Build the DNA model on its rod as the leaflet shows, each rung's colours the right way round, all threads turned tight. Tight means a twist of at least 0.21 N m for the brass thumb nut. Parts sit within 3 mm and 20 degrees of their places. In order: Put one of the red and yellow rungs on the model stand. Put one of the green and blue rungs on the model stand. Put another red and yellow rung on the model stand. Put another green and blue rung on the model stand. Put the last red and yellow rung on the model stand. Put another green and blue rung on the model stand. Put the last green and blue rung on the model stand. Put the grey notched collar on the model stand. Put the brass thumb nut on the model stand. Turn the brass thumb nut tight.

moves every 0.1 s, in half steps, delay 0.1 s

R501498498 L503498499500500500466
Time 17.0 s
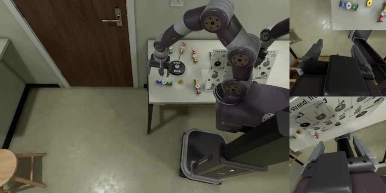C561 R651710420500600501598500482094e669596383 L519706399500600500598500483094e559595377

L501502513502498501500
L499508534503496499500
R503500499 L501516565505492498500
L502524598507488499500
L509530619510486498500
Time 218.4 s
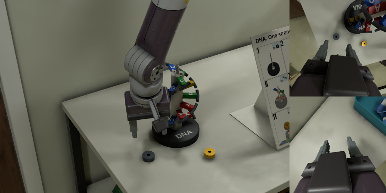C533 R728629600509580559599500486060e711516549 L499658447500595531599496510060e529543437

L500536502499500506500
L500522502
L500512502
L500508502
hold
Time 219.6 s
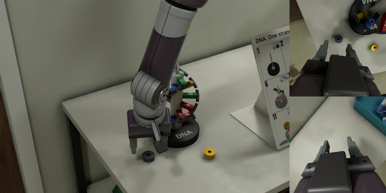C533 R728629600509580559599500486060e711516549 L499668448497595531600499510060e528551439

L501536514
L500528510
L499520508
hold
L500502500
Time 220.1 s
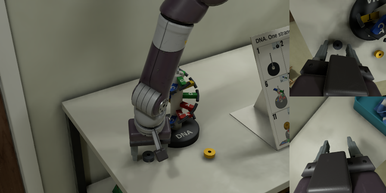C533 R728629600509580559599500486060e711516549 L499676452498595531600499510060e528558440

hold
hold
hold
L502498500500500500460
L502498500500500500460
L500500500500500500460
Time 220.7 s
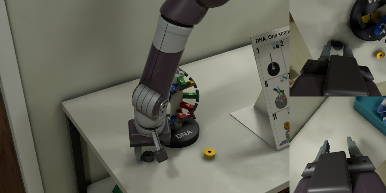C533 R728629600509580559599500486060e711516549 L499676452497595531599500510030e528558440

L500500500500500500490
L500490500500500500490
L498474500500500500490
L494448503502496502500
L493422507507490503500
L490400514511482506500
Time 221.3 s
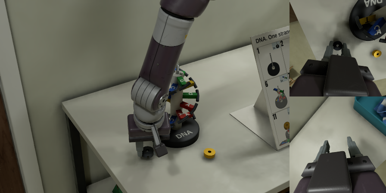C533 R727628600509580559599500486060e711516549 L498668452495595531599501512030e529549441

L485386519518472509500
L482378522520466510500
L481374520522464510500
L490378524523464506500
L504382534522464500500
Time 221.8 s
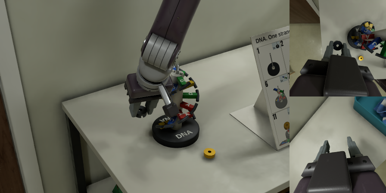C533 R728629600509580559599500486060e711516549 L493637457477588541591505540030e542525442

L524398551515464491500
L546424571507464480500
L561452576496466476500
L568472571483470477500
L561488556480474481500
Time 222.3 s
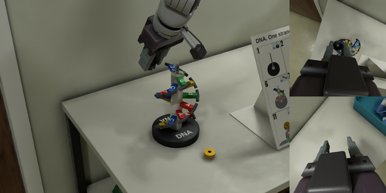C533 R728629600509580559599500486060e711516549 L502617471472588538575495566030e554508452

L550500538482480489500
L535508522485486495500
L522512510489490498500
L513512502
L504510499
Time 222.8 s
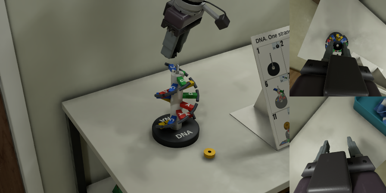C533 R728629600509580559599500486060e711516549 L514618480475595519561500579030e558501463

L500506500
hold
hold
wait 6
L502500498
L505502495
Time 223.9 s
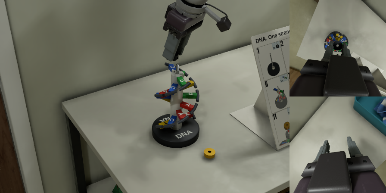C533 R728629600509580559599500486060e711516549 L514619480475595519561500579030e558502463

L509504492
L509504492
L509502492
L508502490500500498500
L509504492
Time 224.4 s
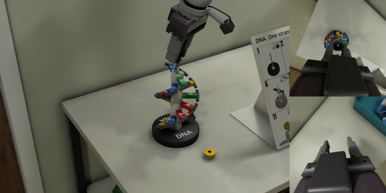C533 R728629600509580559599500486060e711516549 L516620479475595519561500579030e560503462

L505506495
L503506495
L501506496
L500510498
L500510500
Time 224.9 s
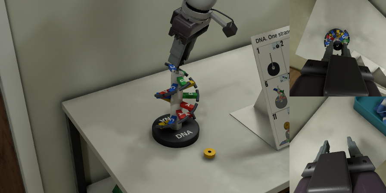C533 R728629600509580559599500486060e711516549 L517622478476595519561499579030e561504461

L500510500
L498510498
L500512498
L498512500
L498510500
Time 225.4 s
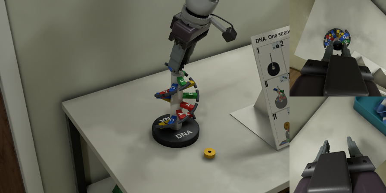C533 R728629600509580559599500486060e711516549 L517625478476595519561499579030e560508462

L498510500
L498510500
L498510498
L497510496
L500506498
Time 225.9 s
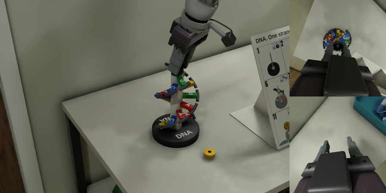C533 R728629600509580559599500486060e711516549 L517628478476595519561499579030e560510461

L500504500
hold
L502502502
hold
L502504502
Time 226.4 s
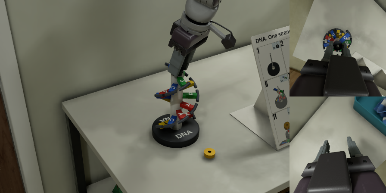C533 R728629600509580559599500486060e711516549 L517628478476595519561500579030e560511462

L500504500
hold
hold
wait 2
L502500500
L502498500
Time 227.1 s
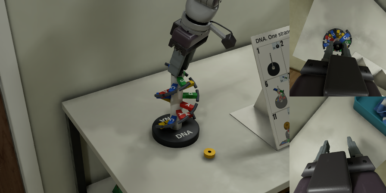C533 R728629600509580559599500486060e711516549 L517628478476595519561500579030e560511462

L500500500
hold
L500502500
L500502498
L498502498
L497502496
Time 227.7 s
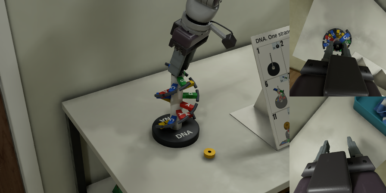C533 R728629600509580559599500486060e711516549 L517628478476595519561500579030e560511462

L497504496
hold
hold
L500502500
hold
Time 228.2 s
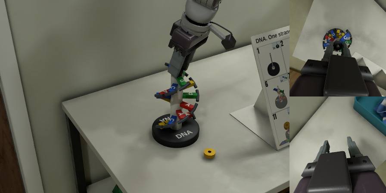C533 R728629600509580559599500486060e711516549 L517629478476595519561500579030e560511461

hold
L500502498500498500521
hold
hold
L500500500
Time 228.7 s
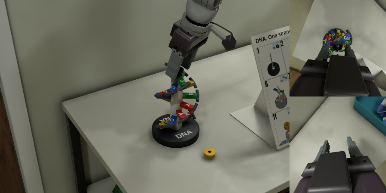C533 R728629600509580559599500486060e711516549 L517629478476595519561500580051e561511461

L500496500
L505478495500502500500
L507454497504504499510
L509430515513508494500
L510416531524514485500
L520428529522520467500
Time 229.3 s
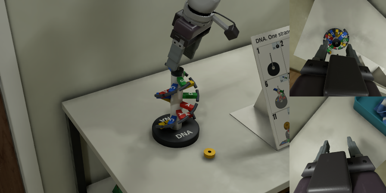C533 R728629600509580559599500486060e711516549 L519618480479594526564493576061e562500460

L534450508514524453500
L546480455490518447500
L550506407467508453500
L542540388457500475500e459510489
L533568392455496500500
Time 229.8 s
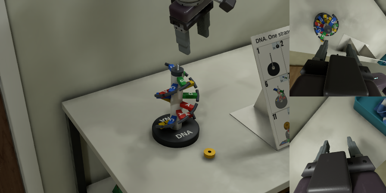C533 R727629600509580559599500486060e711516549 L528610473517596524566471569061e553495457

L524584422467496520500
L521588451478498535500
L521582472489500539500
L521582484497498537500
L519596484503496528500
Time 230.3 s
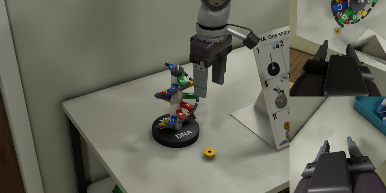C533 R728629600509580559599500486060e711516550 L535633455496600500566503575061e542508455

L517610481505492517500
L512610488512492508500e445626457
L509600496514494501500
L506576501512496500500
L505552503506498499500
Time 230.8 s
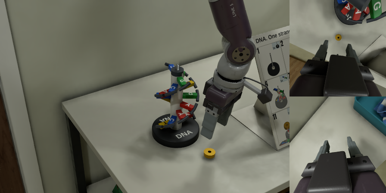C533 R727628600509580560599500486060e711516550 L539660452486599508561502579061e530537445

L505532503
L501520504
L500512502
L498506500
L500502498502500500500
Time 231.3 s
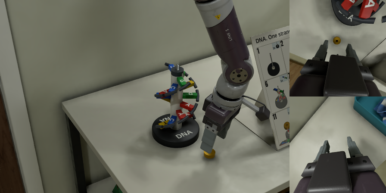C533 R728629600509580559599500486060e711516550 L539667453486599510561501580061e529544445

hold
hold
L500500500
hold
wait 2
L498512498500496500500
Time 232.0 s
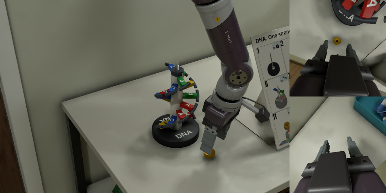C533 R728629600509580559599500486060e711516550 L539668453487599510561500580061e529544444

L496528499500494500500
L494534501500496502500
L494532501
L496524501500498500500
L498516500
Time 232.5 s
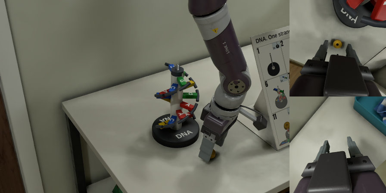C533 R728629600509580559599500486060e711516550 L538674453486598510558500581061e528551444

L500508500
hold
hold
hold
L500500500500500500460
L500500500500500500460
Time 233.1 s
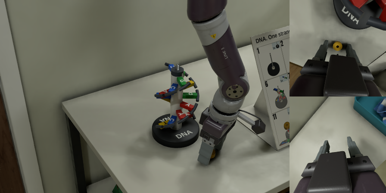C533 R728629600509580559599500486060e711516550 L538677453486598510558500582061e528553445

L500498500500500500460
L500498500500500500472
hold
hold
L500490498
L500472498500496500500
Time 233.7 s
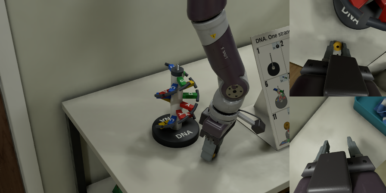C533 R728629600509580559599500486060e711516550 L538677454486598510558500582028e528552445

L501450494499484496500
L502426489498466490500
L506416487497452486500
L512418488497440484500
L515426491497434484500
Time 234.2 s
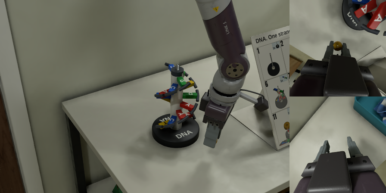C533 R728629600509580559599500486060e711516550 L538662451490599506538498593028e529537446

L513434494497434484500
L512440498497434482500
L511444502497434482500
L507444507497432484500
L502446510495432485500
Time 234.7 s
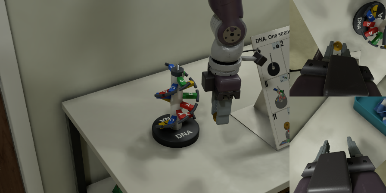C533 R728629600509580559599500486060e711516550 L542643451504600500472501596028e537514451

L497448515495434485500
L489448518491434483500e520456523
L479448520489434484500e527464523
L473450521486434488500
L470454526484434491500
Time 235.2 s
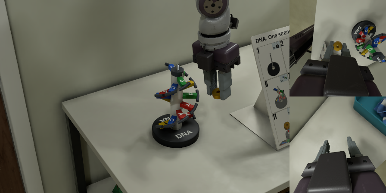C533 R728629600509580559599500486060e711516549 L539629455517599499423514562028e543503457

L466456527482434493500
L465462529481434497500
L467470531482436501500
L467476531480436504500
L469480530479436508500
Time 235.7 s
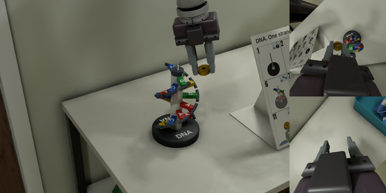C533 R728629600509580559599500486060e711516549 L530619463522597494403522504028e545499463

L469484532480436512500
L472488534482436513500
L475494531485438515500
L478502526487444517500
L483508519490458514500
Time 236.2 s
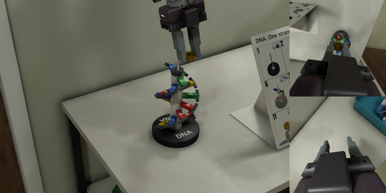C533 R728629600509580559599500486060e711516549 L522616472516598488416507447028e546499470

L490512514496472509500
L495514507497484505500
L498512502498492502500
L500508500
L500502498
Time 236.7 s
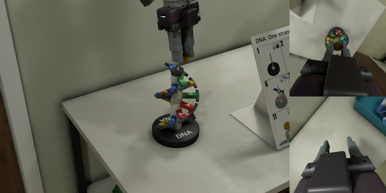C533 R728629600509580559599500486060e711516549 L520619475512598487427500431028e545502472

hold
hold
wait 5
L498500500
L494502503
L493502505
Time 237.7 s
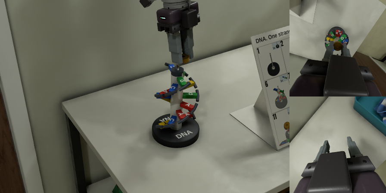C533 R728629600509580559599500486060e711516549 L520620475512598487427500431028e544502472

L493502507
L493502507
L493502507
L493502505500500502500
L494504503
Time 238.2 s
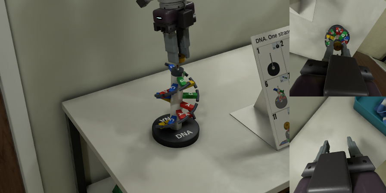C533 R728629600509580559599500486060e711516549 L517621478512598487427500431028e543504474

L498504500
L500506500
L500508500
L500510498
L500510498
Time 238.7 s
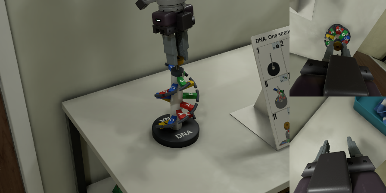C533 R728629600509580559599500486060e711516549 L517623478511598487427499431028e542505474

L500510498
L500510498
L500506498
hold
L500500498
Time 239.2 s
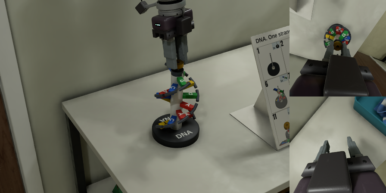C533 R728629600509580559599500486060e711516549 L517625478511599487427499431027e541507475

hold
L500500498500500500515
hold
hold
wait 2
L502500498505500505500
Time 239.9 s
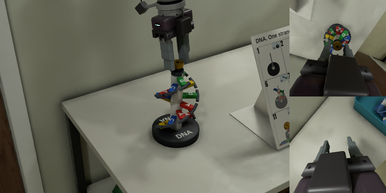C533 R728629600509580559599500486060e711516549 L517625478512598487427500431042e541507475

L502500500514500512500
L500500498517500515500
L500498498517500515500
L500498498512500510500
hold
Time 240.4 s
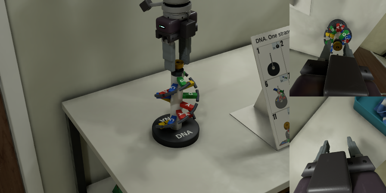C533 R728629600509580559599500486060e711516549 L517625478501600499427500431042e543504471

hold
L500500500500498500460
L500498500500500500460
L502498498500500500490
L502498498500500500490
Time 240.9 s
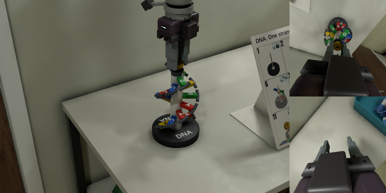C533 R728629600509580559599500486060e711516549 L517625478500600500427500431027e543504471

L502498498500500500490
hold
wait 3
L500500498500544500500
L500500498500590500500
L500500498500608500500
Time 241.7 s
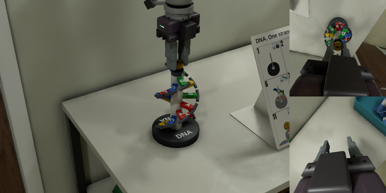C533 R728629600509580559599500486060e711516549 L517625478500600500409500458027e543504471

L499500496500608500500
L499500496500610500500
L497500496500608500500
L497500496500608500500
L497500496500610500500
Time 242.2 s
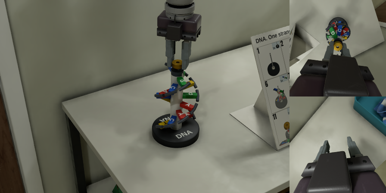C533 R728629600509580559599500486060e711516549 L517626478500600500411500545027e543504471

L495500497500608500500
L495500497500608500500
L496500499500610500500
L496500499500610500500
L496500499500608500500
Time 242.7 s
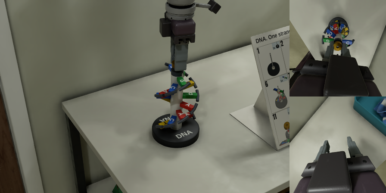C533 R728629600509580559599500486060e711516549 L518626478500600500501500600027e544504471

L494500499500608500500
L494500501500608500500
L494500501500608500500
L496500501500610500500
L496500503500608500500
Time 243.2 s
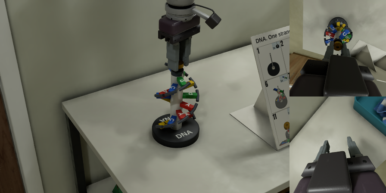C533 R728629600509580559599500486060e711516549 L517626477500600500585500553027e543504470

L496500503500608500500
L496500503500608500500
L498500502500610500500
L498500502500608500500
L498500502500608500500
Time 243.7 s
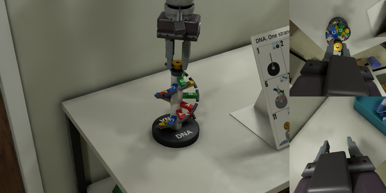C533 R728629600509580559599500486060e711516549 L517626477500600500590500456027e543504470

L501500504500608500500
L500500502500608500500
L500500502500602500500
L500500502500562500500
L502500502500524500500
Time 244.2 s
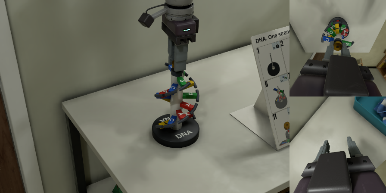C533 R728629600509580559599500486060e711516549 L517626478500600500525500403027e543504470

hold
hold
L500498500500500500500
hold
hold
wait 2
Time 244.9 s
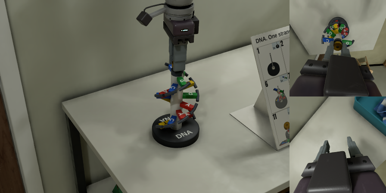C533 R728629600509580559599500486060e711516549 L517626478500600500523500403027e543504470

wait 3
L500498500500500500515
hold
hold
L502500498
hold
L502500498500470500500
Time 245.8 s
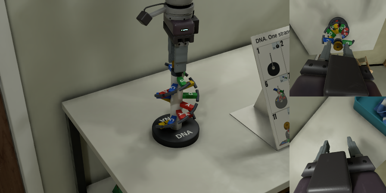C533 R728629600509580559599500486060e711516549 L517626478500600500522500403042e543504470

L502500498500426500500
L502500500500400500500
L500500500500394500500
L500500498500392500500
L502500498500390500500
